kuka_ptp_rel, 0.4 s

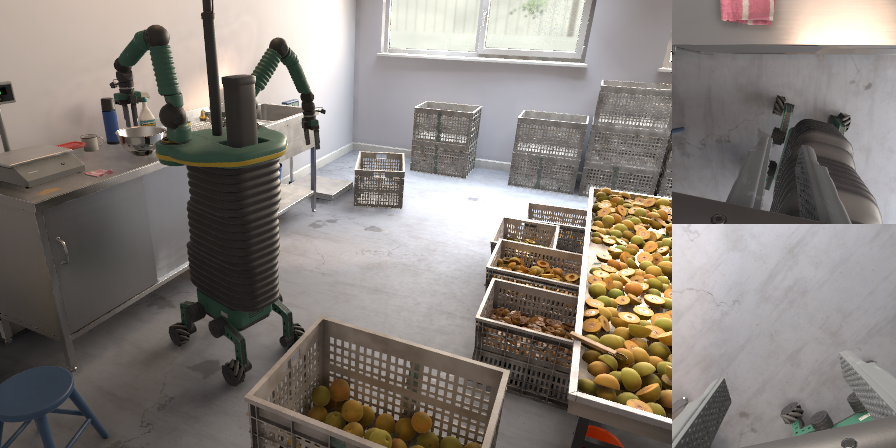R joints 101 31 6 119 -12 24 23, 17 -601 972, -4 -11 -99, -95 30 0, 100. L joints 79 1 75 120 -1 60 -1, 380 219 1153, -1 -1 -100, 4 -100 1, 24. Torso joints 733. Base. Camera -1858 1346 1663, 60 -69 -39, -75 -66 1

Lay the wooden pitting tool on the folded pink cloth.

R: PTP_REL {A1 0.08, A2 -0.17, A3 0.03, A4 0.20, A5 0.02, A6 -0.08, A7 -0.06}
L: PTP_REL {A1 0.15, A2 -0.11, A3 -0.10, A4 0.05, A5 0.18, A6 -0.03, A7 -0.35}
SET_base({forward -76.5, left -69.7, turn_left -8.64})
